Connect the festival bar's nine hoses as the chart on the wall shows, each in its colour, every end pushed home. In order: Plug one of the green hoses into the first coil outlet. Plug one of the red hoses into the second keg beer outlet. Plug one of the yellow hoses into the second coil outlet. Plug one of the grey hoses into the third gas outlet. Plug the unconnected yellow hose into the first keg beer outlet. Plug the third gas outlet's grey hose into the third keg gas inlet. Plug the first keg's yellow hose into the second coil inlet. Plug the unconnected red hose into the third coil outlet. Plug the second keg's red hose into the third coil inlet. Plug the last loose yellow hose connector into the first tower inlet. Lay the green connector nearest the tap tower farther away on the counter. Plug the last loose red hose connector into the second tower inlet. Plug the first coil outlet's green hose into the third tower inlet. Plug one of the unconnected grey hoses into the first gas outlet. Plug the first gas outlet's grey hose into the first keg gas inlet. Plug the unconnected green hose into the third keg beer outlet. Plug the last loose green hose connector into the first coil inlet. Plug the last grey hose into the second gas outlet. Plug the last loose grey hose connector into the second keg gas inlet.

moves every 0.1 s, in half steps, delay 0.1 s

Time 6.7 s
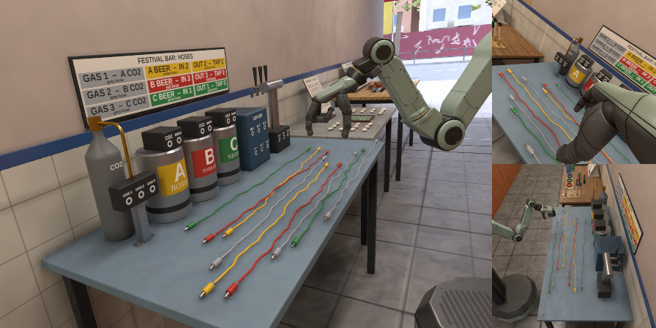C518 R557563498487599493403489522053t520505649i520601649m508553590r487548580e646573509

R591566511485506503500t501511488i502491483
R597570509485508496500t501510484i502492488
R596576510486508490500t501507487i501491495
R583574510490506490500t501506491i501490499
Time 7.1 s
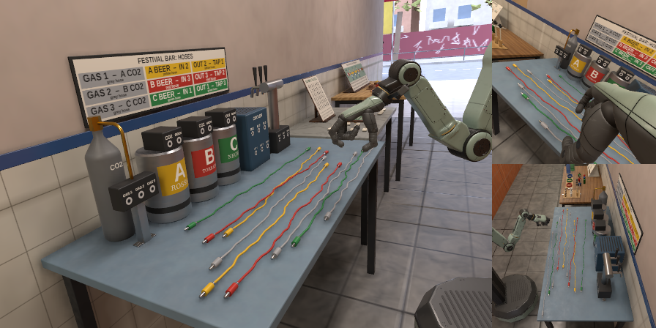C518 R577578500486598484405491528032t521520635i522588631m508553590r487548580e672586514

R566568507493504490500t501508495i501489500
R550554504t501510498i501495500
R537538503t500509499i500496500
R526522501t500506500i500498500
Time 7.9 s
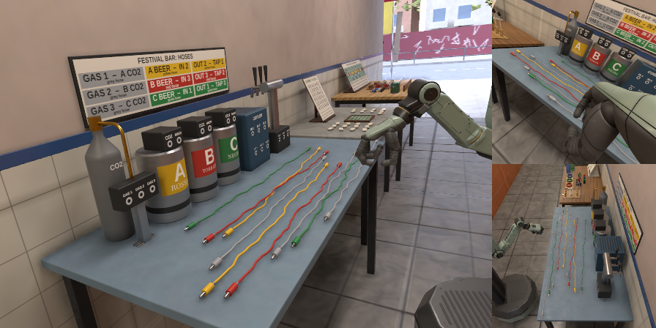C518 R594594501490597479405497532009t522535628i524574630m508552589r487548580e698591519

Rt500502500i500499500m500500501
Rt501509496i502492496m500500497r500501498
Rt500502500i500501500m500500499r500500501
Rm500500501r500500501
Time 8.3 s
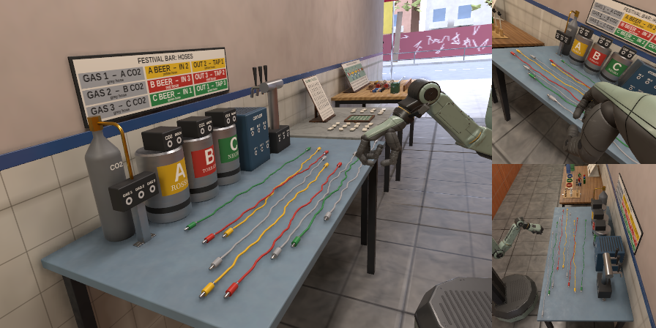C518 R594594501491597479405498532003t523539627i525570628m508552588r487549578e698591519

Rt499498502m500500502 B503500504
B510500511
R498502501 B518500519
B525501527
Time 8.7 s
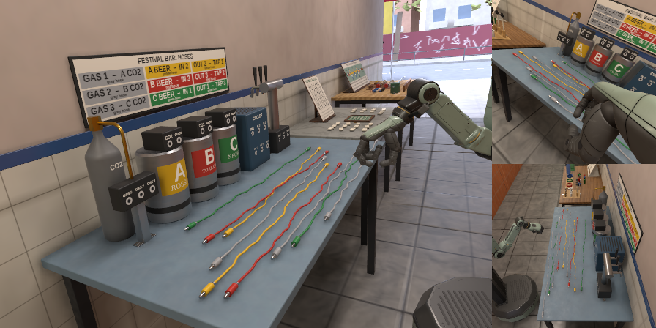C518 R592594499491597479405497530008t522537629i524576630m508552590r487548580e696591519

B532501535
R499500498 B538501541
B544502547
R499500498 B549502554
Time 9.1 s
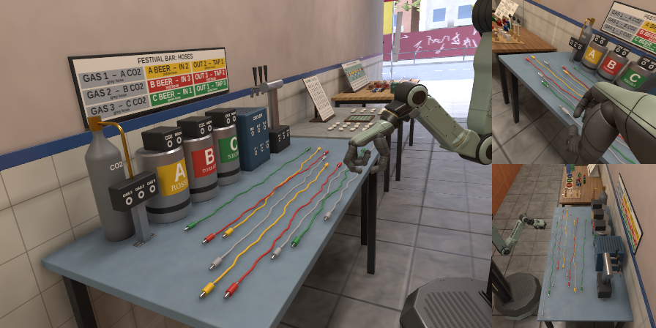C518 R580594487493597478402497519007t522537629i524576630m508552590r487548580e683591518

R498502497502498499500 B553503557
B556503561
R499500498500500500500 B559503563
B560504565
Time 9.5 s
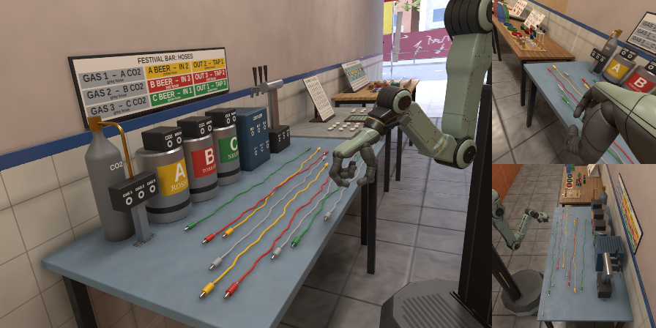C518 R563594463498597478400498500007t522537629i524576630m508552590r487548580e660591513

B561504566
R502500499 B561504564
B559504562
B556504560
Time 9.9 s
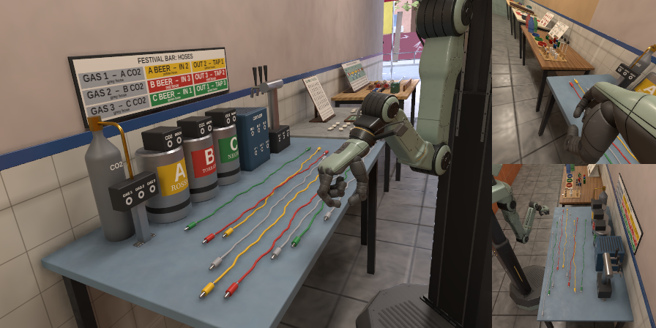C518 R550594434502597477402498480007t522537629i524576630m508552590r487548580e635591503

B553503556
B549503551
B544502547
B538502541
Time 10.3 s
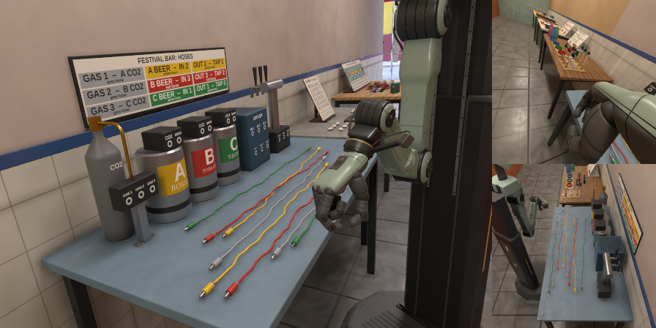C518 R544594408506597478407498463007t522537629i524576630m508552590r487548580e615591490

B532502535
B526501527
R501498502 B519501517
R498500504 B511501511
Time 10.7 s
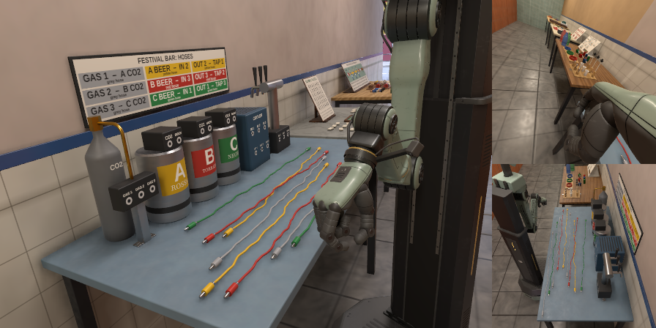C518 R543594393508597479411498455007t522537629i524576630m508552590r487548580e604591480

B503501504
R502498503 B500501497
B500501491
B501501483
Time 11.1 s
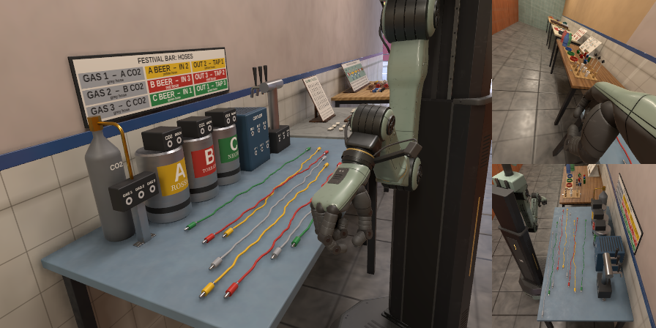C518 R541594392508597479411498454007t522537629i524576630m508552590r487548580e602591478

B502501474
B502501466
B503501460
R500498503 B503501455
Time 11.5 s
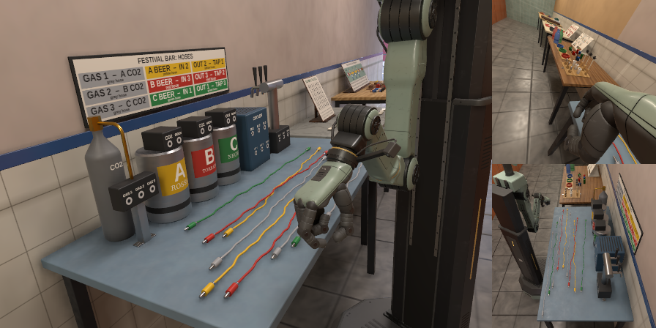C518 R532594399506597478407498462007t522537629i524576630m508552590r487548580e600591479

B504501449
B504500444
R500500500500502500500 B504500439
B504500437
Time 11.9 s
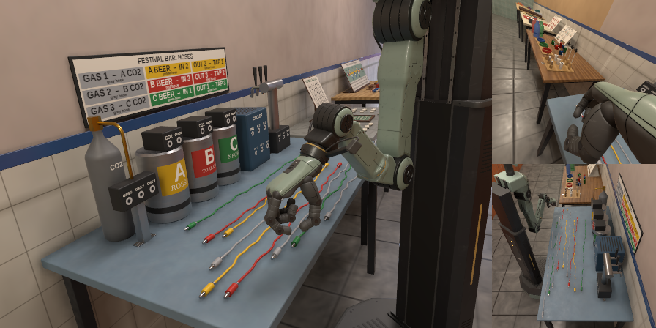C518 R516594414503597478403498478007t522537629i524576630m508552590r487548580e597591482

R501500502 B505500435
B506500433
B506500431
B505500431
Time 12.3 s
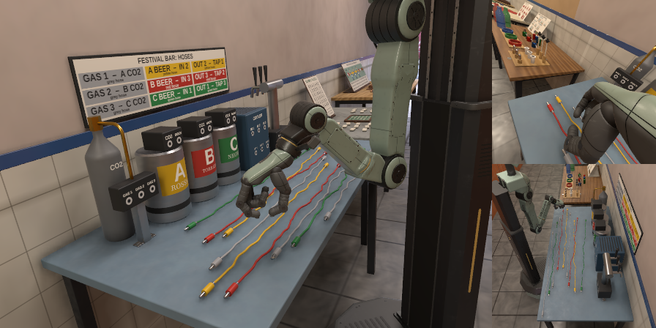C518 R501594436498597477400498498007t522537629i524576630m508552590r487548580e594591486

B505501432
B505501435
B505501437
B504501440
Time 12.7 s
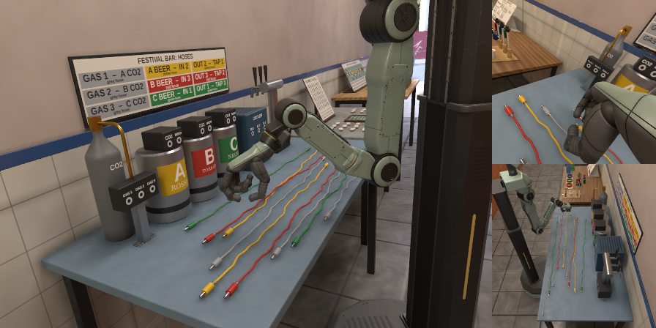C518 R490594460494597478402498518007t522537629i524576630m508552590r487548580e591591491

B504501444
B504501449
B504501455
R499500498 B504501461
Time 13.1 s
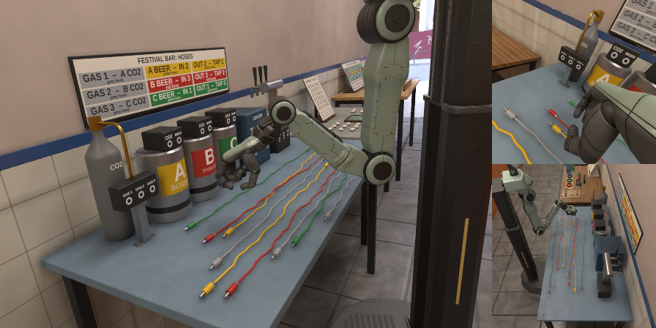C518 R485594481490597479406498534007t522537629i524576630m508552590r487548580e590591496

B503501467
B502501474
B502501483
R500500497 B501501491
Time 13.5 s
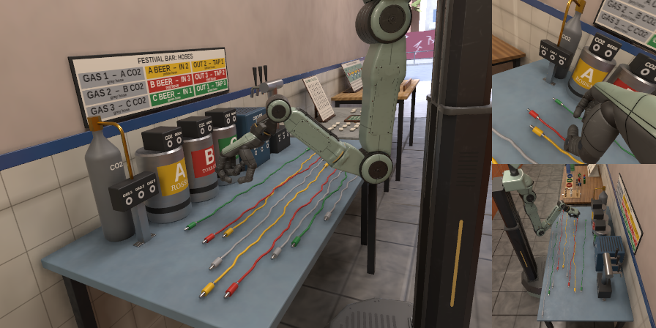C518 R483594493488597480410498542007t522537629i524576630m508552590r487548580e589591498

R500500497
R502500499500498500500
hold
hold
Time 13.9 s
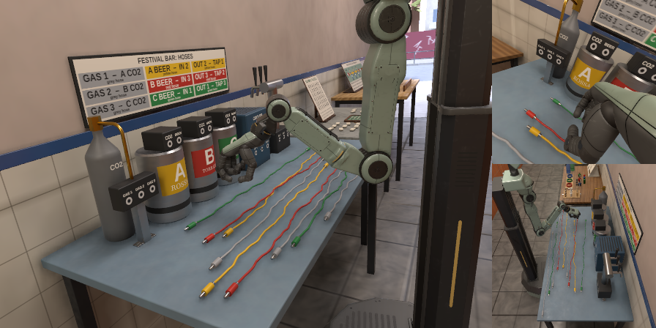C518 R484594495488597480410498543007t522537629i524576630m508552590r487548580e589591499

hold
R483504500498504501500 B500500500
R466510500497510502500
R457526501496520505500
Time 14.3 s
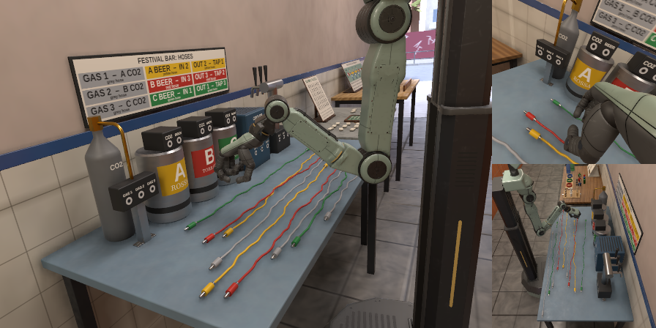C518 R481595495487597480411498545007t522537629i524576630m508552590r487548580e588591499

R456540504493530507500
R452546505490534510500
R447548506489538513500
R443546506489540513500
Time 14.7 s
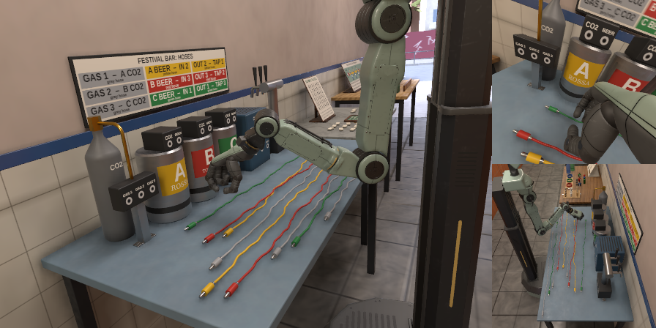C518 R470603495478595478423497564008t522537629i524576630m508552590r487548580e586590498

R441544507490538510500
R446538507491534509500
R455532505493530510500
R467528502495520506500
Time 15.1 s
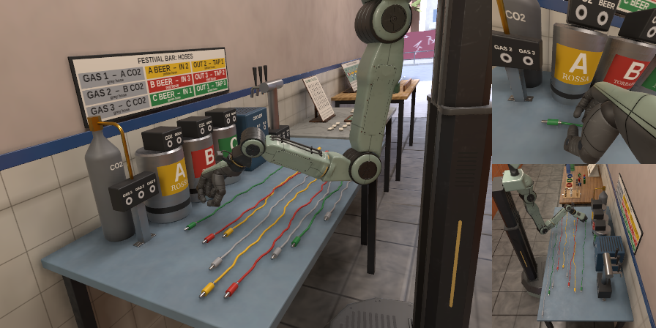C518 R458612497465591478443498582008t522537629i524576630m508552590r487548580e580590497

R478526501498512504500
R487518499500506503500
R493512497
hold
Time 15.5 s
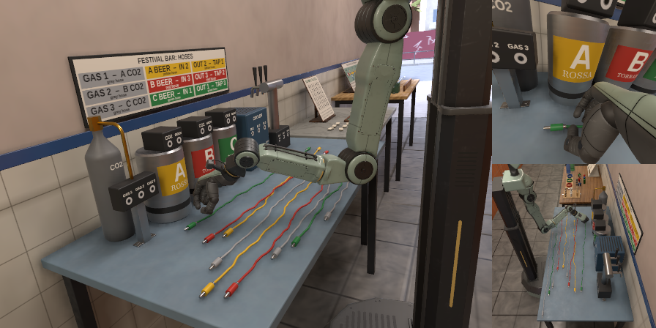C518 R453617497461590479450498586008t522537629i524576630m508552590r487548580e576589496

R499502498
hold
hold
hold
R489510495
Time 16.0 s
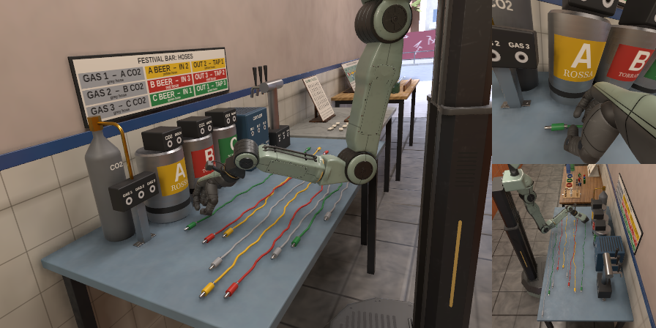C518 R453618496461590479450498586008t522537629i524576630m508552590r487548580e576589496

R479522491
R474532487500502500500
R472536485
R479532488500502500500
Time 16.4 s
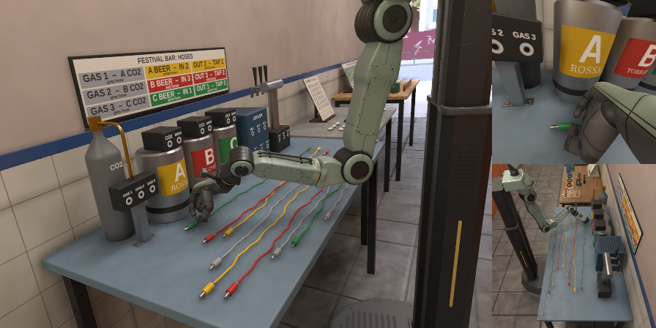C518 R448623494461590480450498587008t522537629i524576630m508552590r487548580e573588495

R487528492
R492520496
R496514498
hold
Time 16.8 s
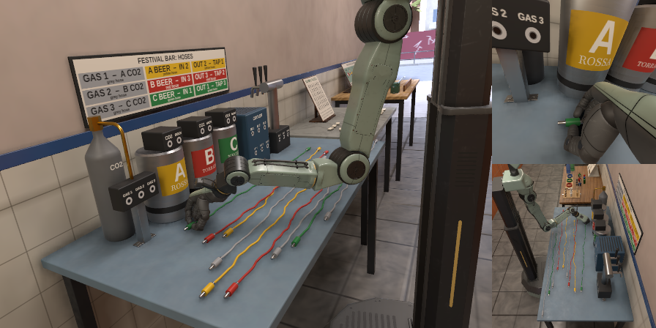C518 R445628492461590480451498587007t522538628i524576630m508552590r487548580e570588494

R500508500t500499501
hold
hold
Rt500500501i500499500
Rt500503501i500495500
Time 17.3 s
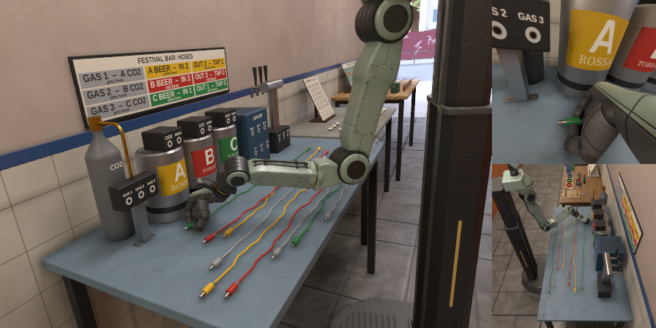C518 R445628492461590480451498587007t522538628i524576630m508552590r487548580e570588494

R500506500
Rt500503501i500498500
Rt500506497i501493496m500500498r500500499
Rt501514493i503486492m500500496r500500496
